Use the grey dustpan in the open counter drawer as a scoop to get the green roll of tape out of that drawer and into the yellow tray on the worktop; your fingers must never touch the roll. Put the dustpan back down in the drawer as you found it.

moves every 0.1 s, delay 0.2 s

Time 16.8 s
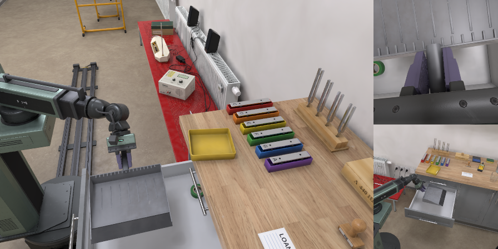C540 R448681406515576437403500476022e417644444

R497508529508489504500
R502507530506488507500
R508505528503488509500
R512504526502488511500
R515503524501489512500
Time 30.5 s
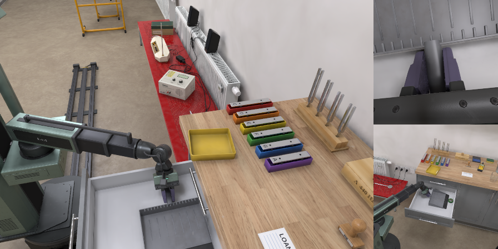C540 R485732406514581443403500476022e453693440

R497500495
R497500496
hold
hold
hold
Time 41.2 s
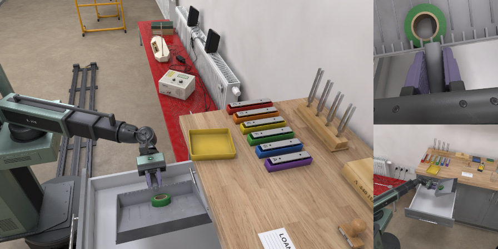C540 R476683385523533408403500476022e441667437

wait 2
R500497500
R500494500e500495500
R500491500e500491500
R500487500e500488500
R500484500e500485500
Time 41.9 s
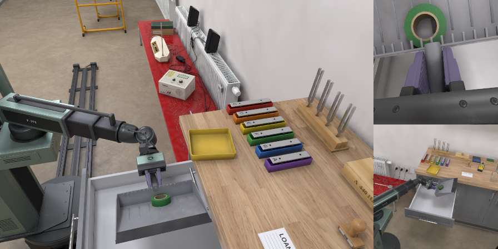C540 R477682385523532408403500476022e441666437

R500481500e500482501
R500478500e500481501
R500475500e500479501
R499472501e499478501
R499471501e499478502
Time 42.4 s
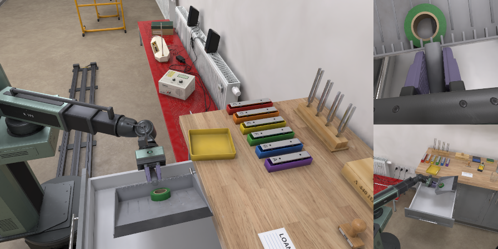C540 R477674385523532408403500476022e442658437

R500472500e500478501
R500473499e500478500
R500473500e500478500
R500474500e500478501
R500475500e500478500
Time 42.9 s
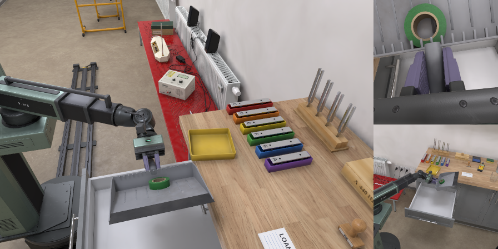C540 R476661385523531408403500476022e441646437

R500473500e500478501
R500472500e500478501
R500473500e500478501
R500475500e500478500
R500474500e500478501
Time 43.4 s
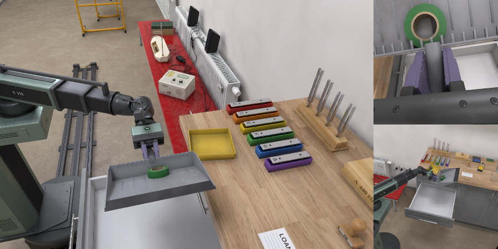C540 R477647385523531408403500476022e441631437

R499473500e500478501
R499473500e499478501
R500473500e500478501
R500473500e500478501
R500474500e500478501
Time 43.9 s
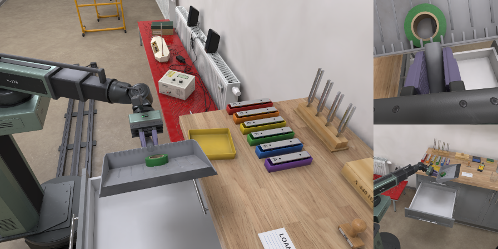C540 R476634385523531408403500476022e441618437

R500474500e500478501
R500474500e500478501
R500474501e500478501
R500474501e500478501
R500473500e500478501
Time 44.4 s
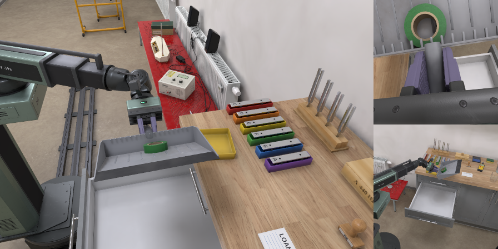C540 R477623385523531408403500476022e441608437

R499474500e500478500
R499473500e500478500
R500473500e500478500
R500474500e501478500
R500473500e500478500
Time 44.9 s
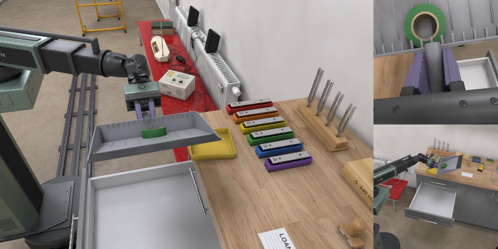C540 R476609385523531408403500476022e441593437

R500473500e500478500
R500474500e500478500
R500474500e500478500
R500475500e500478500
R500477500e500478500
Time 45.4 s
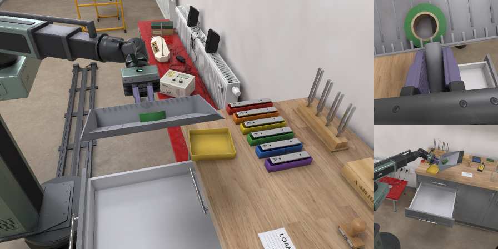C540 R477598385523531408403500476022e441583437

R500481500e500479500
R499485500e500485500
R499489500e500490500
R500492501e500493500
hold
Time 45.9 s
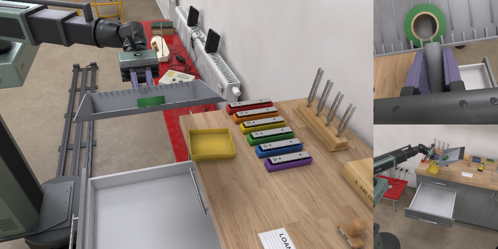C540 R476588385523532408403500476022e441572437

R500498500
hold
hold
hold
R503498507
R506498515
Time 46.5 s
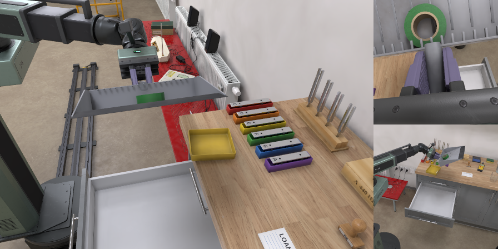C540 R476586385523532408403500476022e441571437

R509499524
R511500531500500500500
R514500537
R516502543501500500500
R518503546502499500500
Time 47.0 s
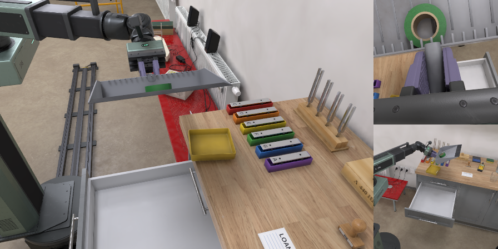C540 R481587397522533408403500477022e445571445

R518504547502499500500
R517505547503499501500
R515505546503500501500
R515507546504500501500
R517510547506499501500
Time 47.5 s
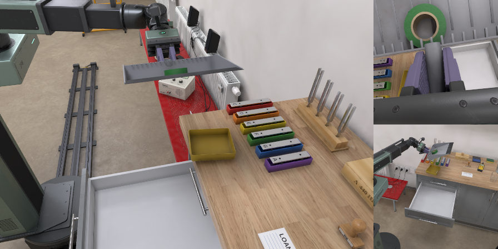C540 R491590425521539411403500477022e455571469

R516510546506499502500
R515511546507500502500
R515513546509500502500
R516515545510499502500
R515517543512499503500
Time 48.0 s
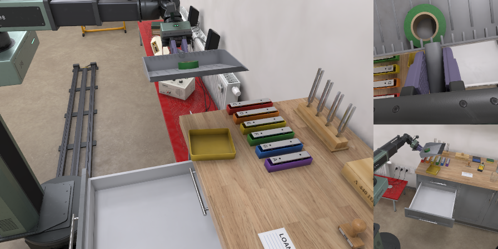C540 R498596448520551417403500477022e463571484

R514519540514500503500
R512518531514500503500
R510517524514499504500
R507516516514500504500
R507514510514500503500
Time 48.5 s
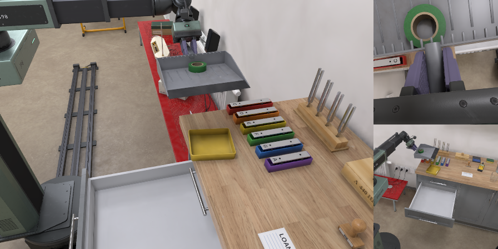C540 R506606468517572433403500476022e472571496

R506513504514500503500
R504513494515500504500
R507520475528500507500
R510519465538500509500
R502509496527501506500
